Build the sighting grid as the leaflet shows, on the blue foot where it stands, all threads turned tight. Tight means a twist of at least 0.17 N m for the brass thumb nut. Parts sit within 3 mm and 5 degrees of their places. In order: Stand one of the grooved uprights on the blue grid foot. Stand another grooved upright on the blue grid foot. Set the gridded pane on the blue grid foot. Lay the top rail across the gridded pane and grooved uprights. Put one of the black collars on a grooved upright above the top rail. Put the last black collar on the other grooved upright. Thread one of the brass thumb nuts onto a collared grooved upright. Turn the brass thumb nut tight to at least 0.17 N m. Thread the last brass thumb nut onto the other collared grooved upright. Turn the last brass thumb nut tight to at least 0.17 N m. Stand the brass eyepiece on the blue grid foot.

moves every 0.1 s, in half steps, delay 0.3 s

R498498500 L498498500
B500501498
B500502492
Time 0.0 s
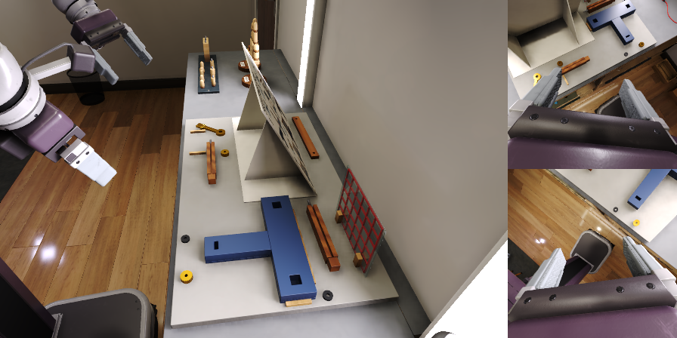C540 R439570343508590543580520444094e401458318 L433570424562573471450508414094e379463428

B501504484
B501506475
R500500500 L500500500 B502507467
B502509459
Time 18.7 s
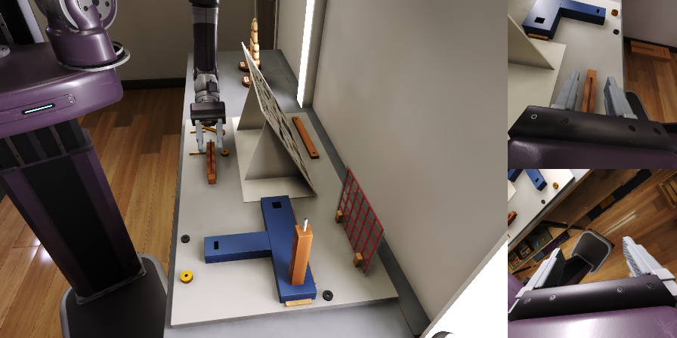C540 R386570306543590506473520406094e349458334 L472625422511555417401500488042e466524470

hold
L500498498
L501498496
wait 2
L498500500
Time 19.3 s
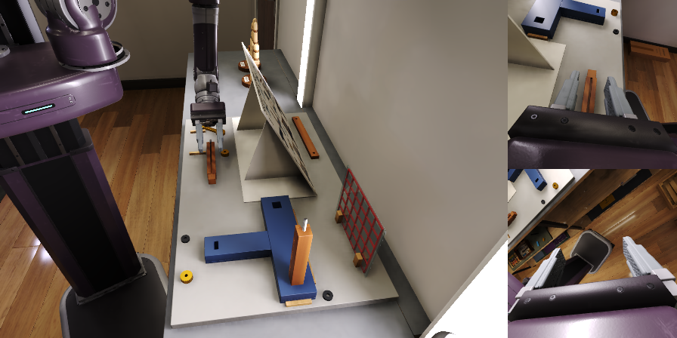C540 R386570306543590506473520406094e349458334 L473625422510555417401500488042e466524470

L498510500
L498522500
L496538501
L495546503502498500500
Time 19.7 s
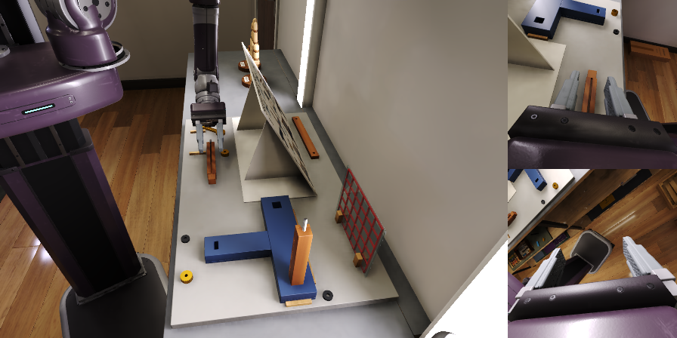C540 R386570306543590506473520406094e349458334 L473626422510555417401500488042e466524470

L498542502
L498532500
L498520500
L498510500
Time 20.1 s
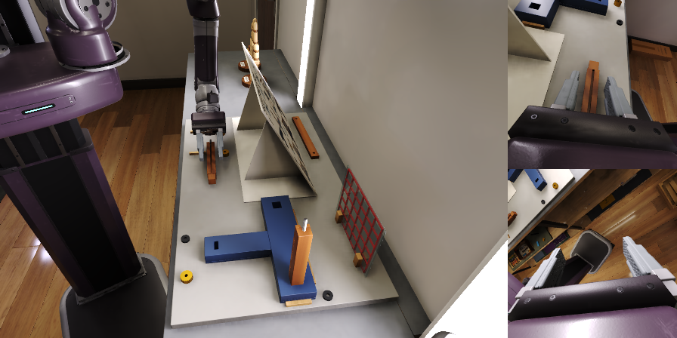C540 R386570306543590507473520406094e349458334 L472634423511556418401500487042e466532470

hold
hold
L498498498500500500487
hold
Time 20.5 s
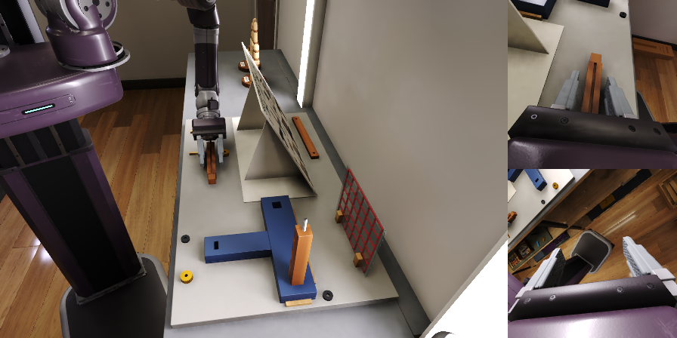C540 R386570306543590506473520406094e349458334 L472638423511556418401500487042e465537470

hold
hold
L500498500500500500483
hold
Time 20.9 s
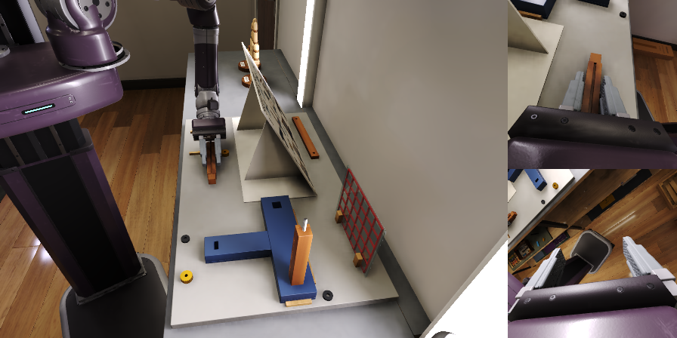C540 R386570306543590506473520406094e349458334 L472638423511556418401500487029e465537470

L498498498
hold
hold
hold
L498494498
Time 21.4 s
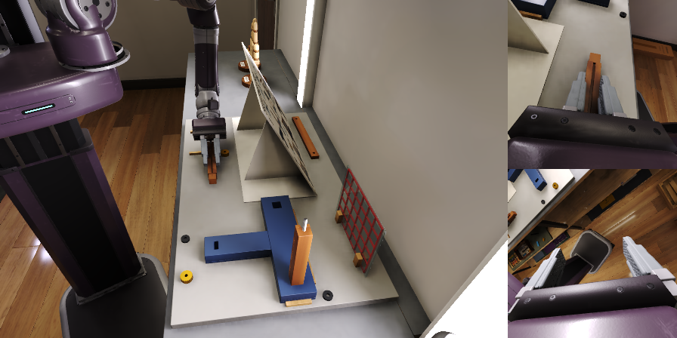C540 R386570306543590506473520406094e349458334 L472638423511556418401500487023e465537470

L498488498
L500476498
L500464498502500498500
L508456489510500500500
L518454477520500503500
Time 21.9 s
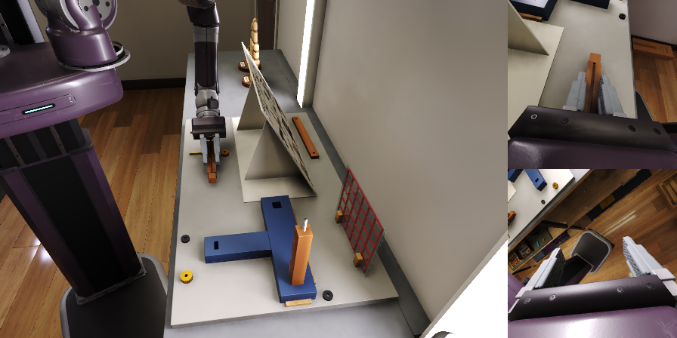C540 R386570306543590506473520406094e349458334 L472637423511556418401500487023e465536470

L531462460534502506500
L543474448548502506500
L547484435560500508500
L546488429565500509500
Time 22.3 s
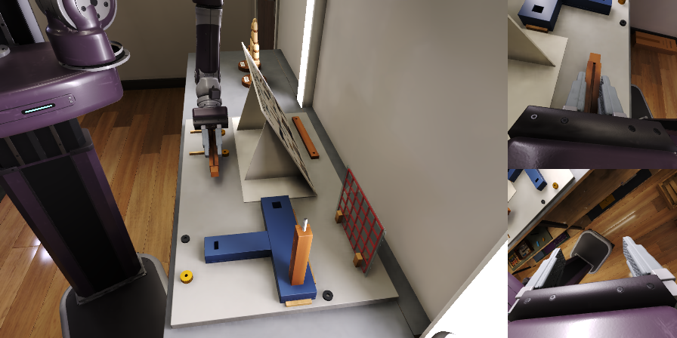C540 R386570306543590506473520406094e349458334 L475628420510565425401500487023e469524467

L539488423568500507500
L535484421568500507500
L533480420566500507500
L535478421563500508500
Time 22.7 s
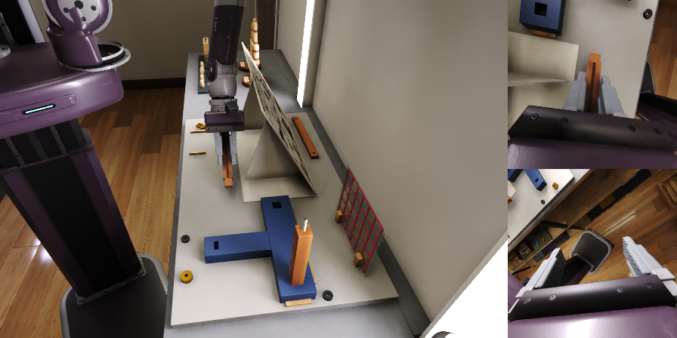C540 R386570306543590506473520406094e349458334 L485625408505589455401500488023e486504436

L544476428562500508500
L553476438562500506500
L562480457556500505500
L566486479546500506500
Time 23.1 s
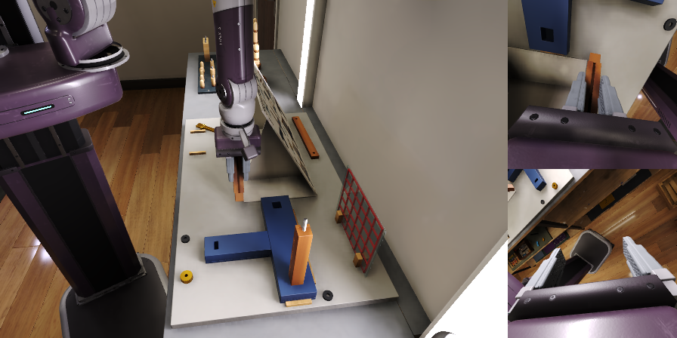C540 R386570306543590507473520406094e350458334 L494621388498600509401499488023e484495391

L563496498536500504500
L555504511526502502500
L540506515516502501500
L526506512510500500500
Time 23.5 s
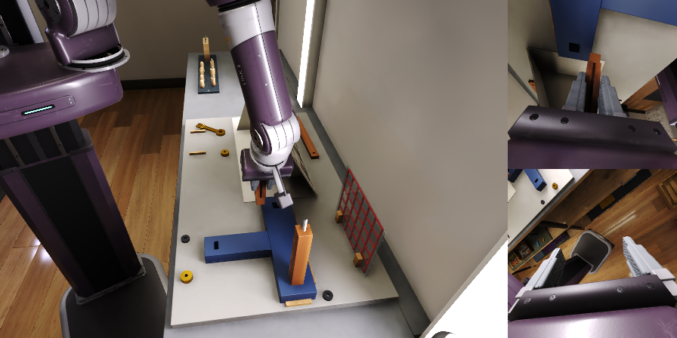C540 R386570306543590507473520406094e349458334 L508618380493589545401499487023e484503370

L513502508
hold
hold
hold
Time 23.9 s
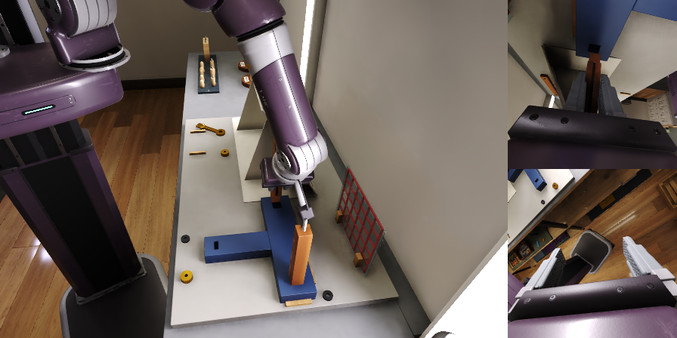C540 R386570306543590507473520406094e349458334 L516619382492583555401500487023e488512368

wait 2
L497498504
hold
L497498504
hold
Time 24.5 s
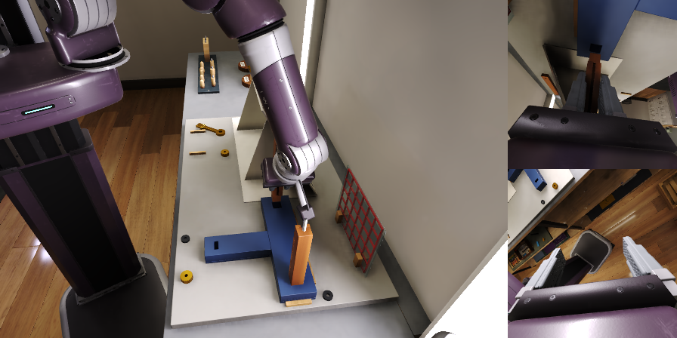C540 R386570306543590507473520406094e349458334 L516619382493583555401500487023e488513368

hold
hold
L498498498
L499498496
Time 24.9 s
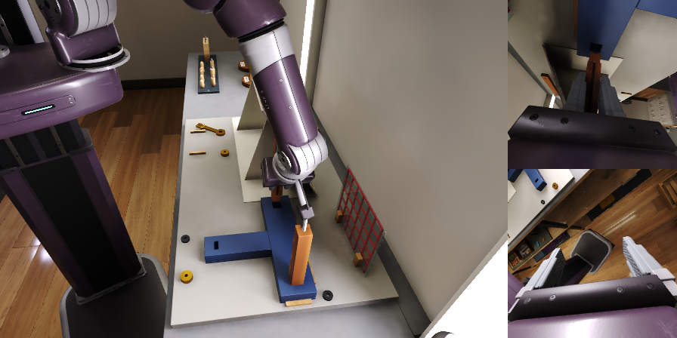C540 R386570306543590507473520406094e349458334 L516619383493583555401500487023e488513368

L501498494
L501500492
L499502492
L501502492
L501504496
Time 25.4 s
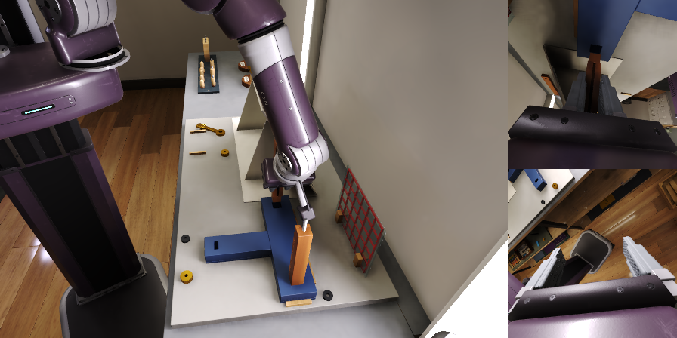C540 R386570306543590507473520406094e349458334 L516620382493583555401500487023e488513368

L498508500
L498510502
L498508502
L498508500
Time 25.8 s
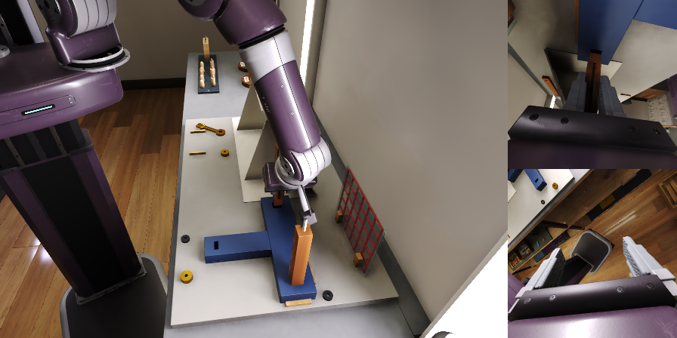C540 R386570306543590507473520406094e349458334 L517620380493583555401500487023e488515367

L498510502
L500512502
L500508502
L498508502500502498500
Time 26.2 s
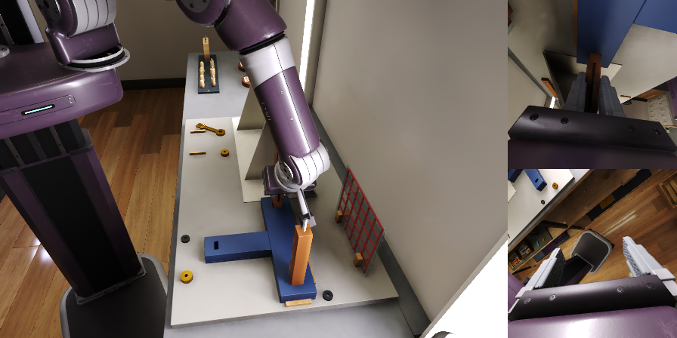C540 R386570306543590507473520406094e349458334 L517623380493583555401500487023e488517367

L498508502
L500508502
L500510502
L500508502500500500500
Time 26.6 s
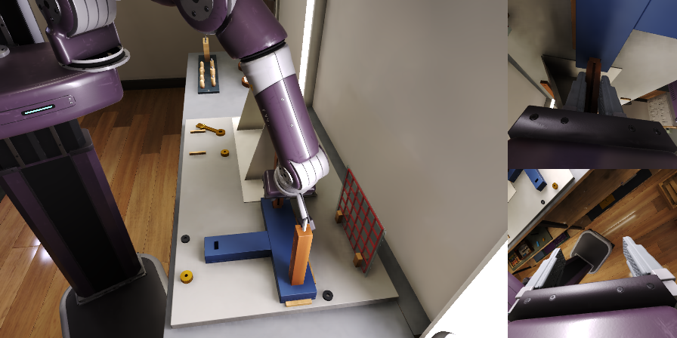C540 R386570306543590507473520406094e349458334 L517626380493583555401500487023e488519366

L500504502
hold
hold
hold
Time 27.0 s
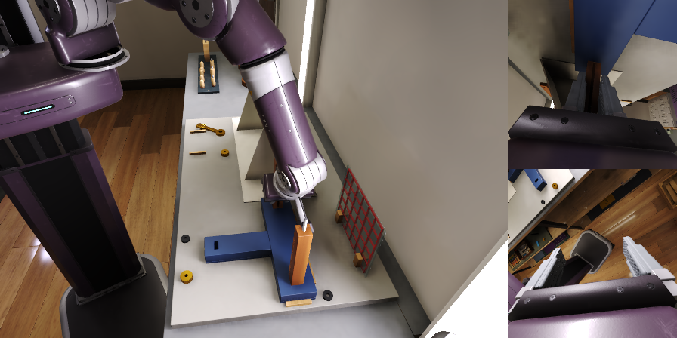C540 R386570306543590507473520406094e349458334 L517627380493583555401500487023e489521366

L500498502
hold
hold
hold
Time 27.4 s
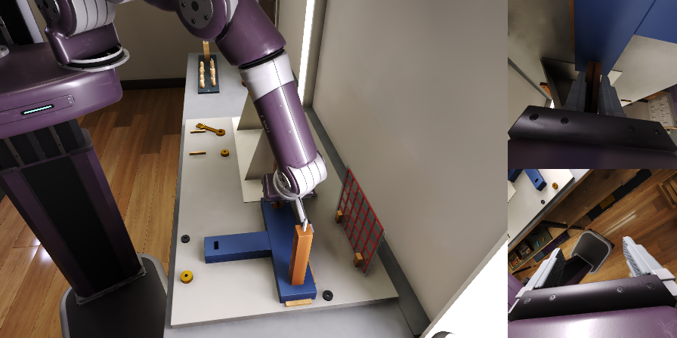C540 R386570306543590507473520406094e349458334 L517627380493583555401500487023e489521366

L498498502500500500500
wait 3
L498498502500500500519
hold
hold
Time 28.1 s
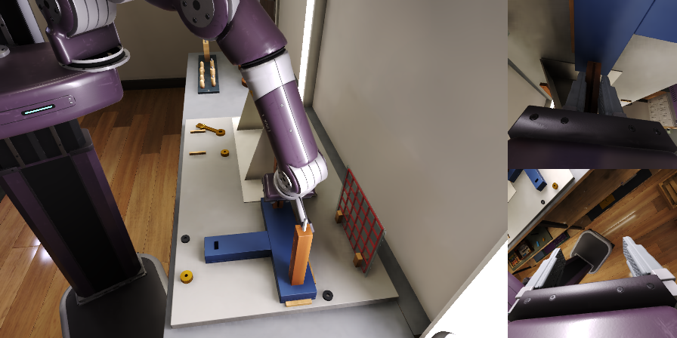C540 R386570306543590507473520406094e349458334 L517627380493583555401500487023e489521366

hold
L498496500
L498492500
L498484502500500498500
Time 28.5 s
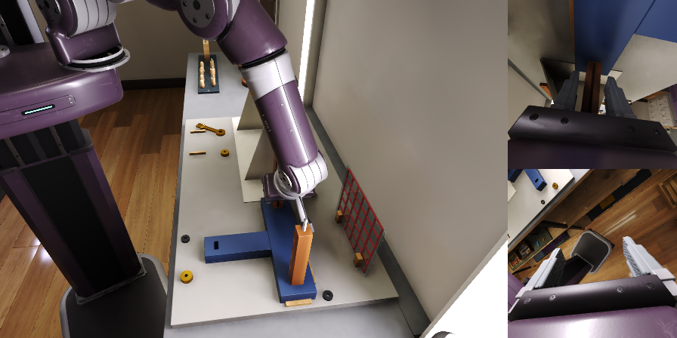C540 R386570306543590507473520406094e349458334 L517627380493583555401500487042e489521366

L498466502
L498450500
L499436496498500498500
L502430488497498495497
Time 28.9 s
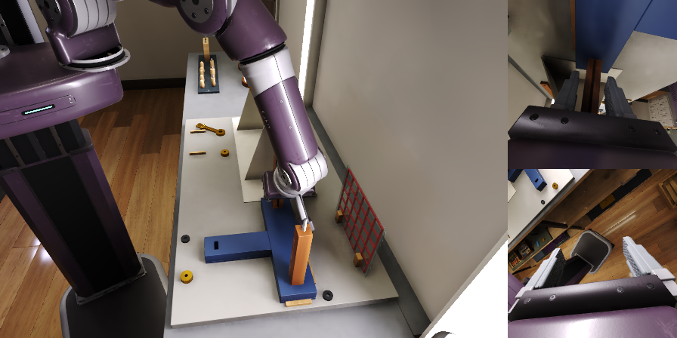C540 R386570306543590507473520406094e349458334 L517625380493583555401500487042e489519366

L507428473494496487500
L512432453491492478500
L513436431485488469500
L511440419476486464494
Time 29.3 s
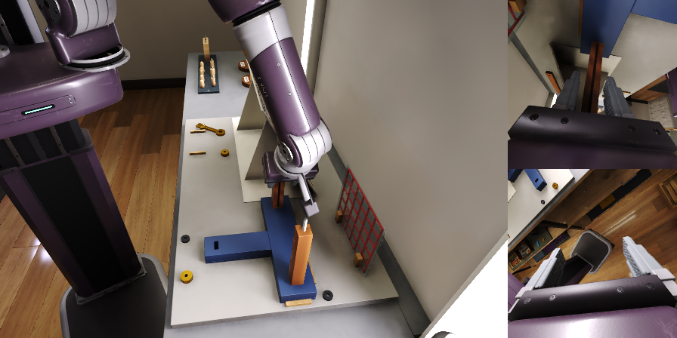C540 R386570306543590507473520406094e349458334 L517612378496584553401503487039e486508367

L499442423467486464500
L483448441461488467495
L468466470458494473500
L462488498457502481494
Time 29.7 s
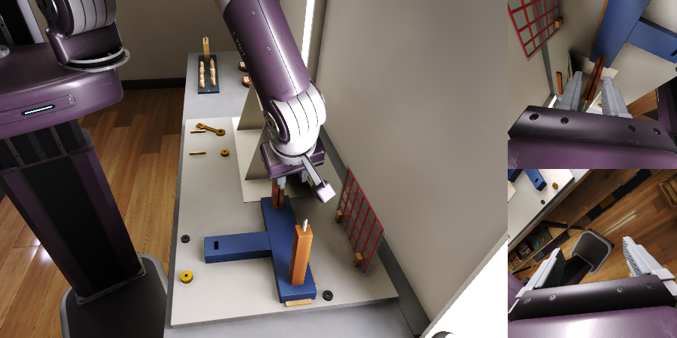C540 R386570306543590507473520406094e349458334 L520598362513590541406524476033e478494365

L474514510451514490500
L490534509452526496500
L509540493453532504500
L523534482454534511500
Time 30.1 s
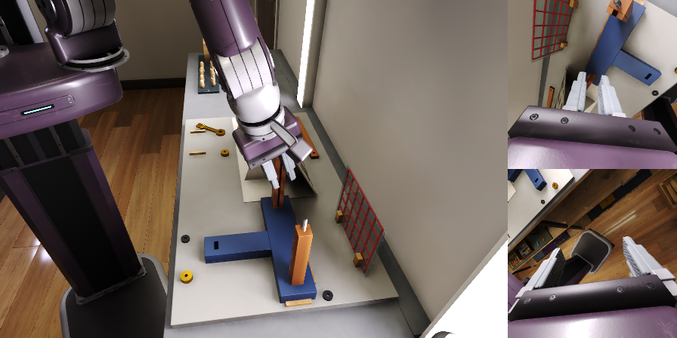C540 R386570306543590507473520406094e349458334 L515592357528595516412532466022e467480371

L526524480461530518500
L512514488472524524500
L498502502484516522500
L492494513495508517500
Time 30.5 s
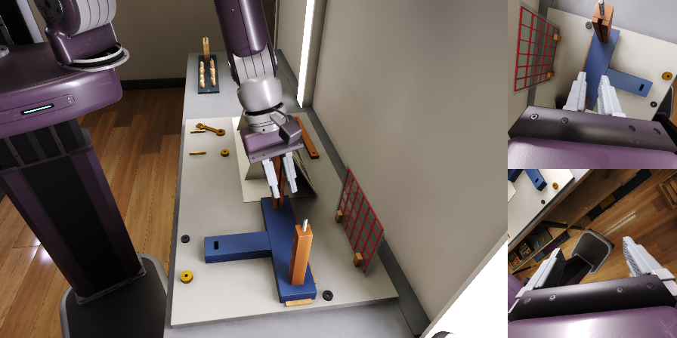C540 R386570306544590507473520406094e349458334 L517600355523593472404518478022e477481380

L492494511500502510500
hold
hold
hold
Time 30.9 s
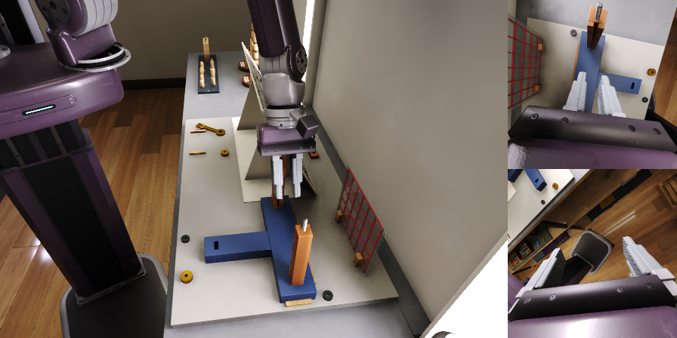C540 R386570306543590507473520406094e349458334 L517601355506592462401501487022e486484385

L498498502
hold
L500496502
L511496496496502499500
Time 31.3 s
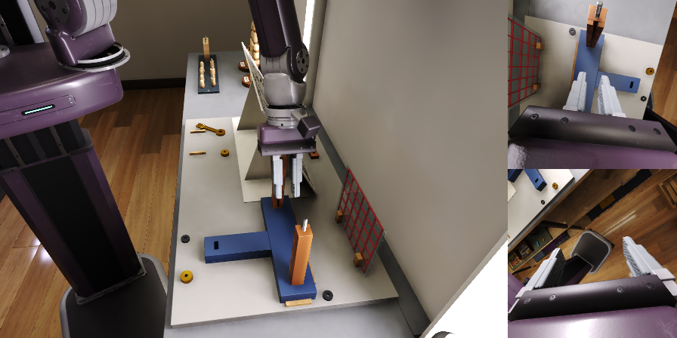C540 R386570306543590507473520406094e349458334 L517601355505593462401500487022e486484386

L526494488494502499500
L545494483492500499500
L562492482490500498500
L574488484490502498500
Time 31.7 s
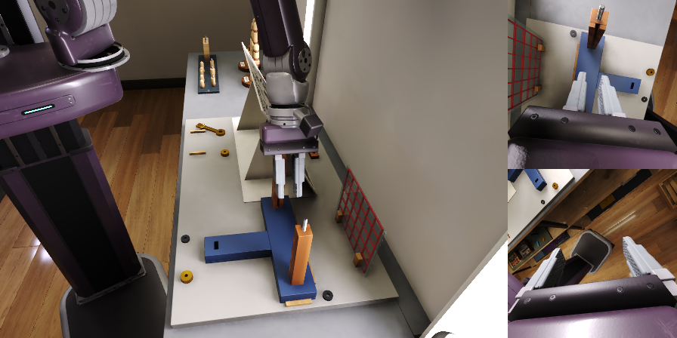C540 R386570306543590507473520406094e349458334 L519600354505592461401500488022e487485386

L577486490492504499500
L577486501
L573488512
L567488521502500500500
